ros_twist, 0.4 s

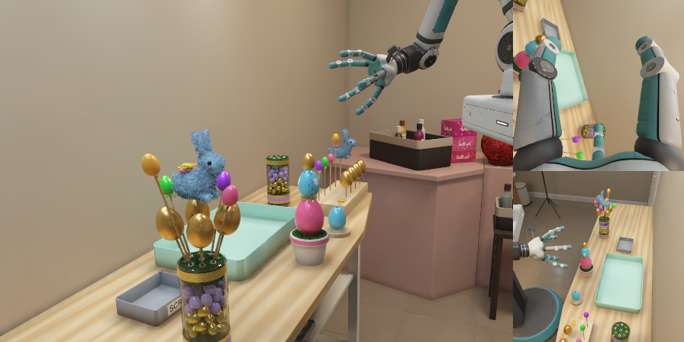R 423 -302 462, 90 32 -29, 33 -94 2, 158, tips 0 -90 147, 85 -28 147, 53 73 147, -53 73 147, -85 -28 147. Base. Camera 544 1044 507, 11 -97 -22, -99 -11 -4

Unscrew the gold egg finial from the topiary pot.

twist: {linear: {x: 0.002, y: 0.004, z: 0.000}, angular: {x: 0.00, y: 0.00, z: 0.00}}
gripper: {position: 0.158}
thumb: {thumb_x: 0.000, thumb_y: 0.000, thumb_z: 0.000}
index: {index_x: 0.000, index_y: 0.000, index_z: 0.000}
middle: {middle_x: 0.000, middle_y: 0.000, middle_z: 0.000}
ring: {ring_x: 0.000, ring_y: 0.000, ring_z: 0.000}
little: {little_x: 0.000, little_y: 0.000, little_z: 0.000}
cmd_vel: {linear: {x: 0.111, y: 0.267}, angular: {z: 0.000}}
